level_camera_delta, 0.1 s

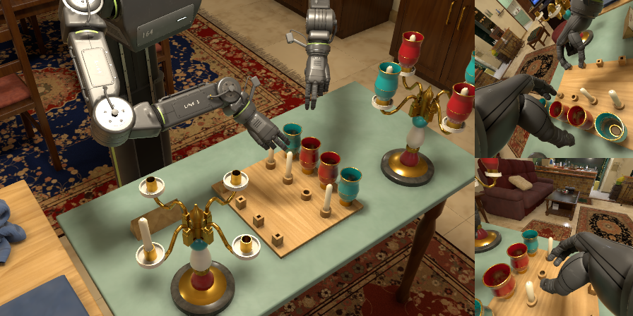R 107 894 1067, 48 82 31, 54 1 -84, 30, tips 12 18 105, 20 61 106, 5 60 105, -9 34 55, -18 33 50. L 194 838 1181, 0 100 0, 9 0 100, 68, tips 13 1 105, 20 -79 106, 5 -79 105, -8 -33 56, -18 -33 50. Base. Camera 1090, 0 67 74, 100 1 0

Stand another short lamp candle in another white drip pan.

R531532527500500500501t500500500i500500500r500500500l501500499 L500500500500500500501t500500500i500500500m500500500r500500500l500500499 B500500500
